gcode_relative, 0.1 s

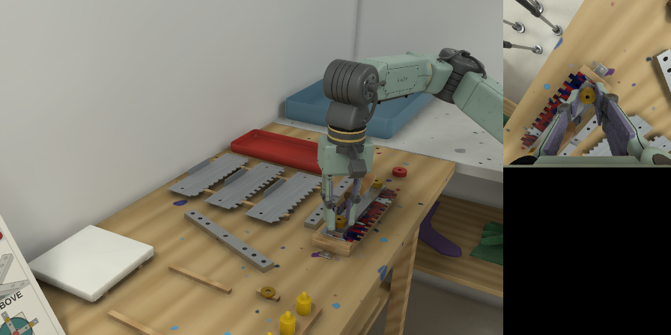R 546 196 881, 0 0 -100, 62 79 0, 25. Base. Camera 67 890 1366, 65 -63 -43, -70 -71 0

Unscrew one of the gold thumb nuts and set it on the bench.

G91 G1 X0.0 Y0.0 Z0.0 A0.0 B0.0 C11.9 S0.1
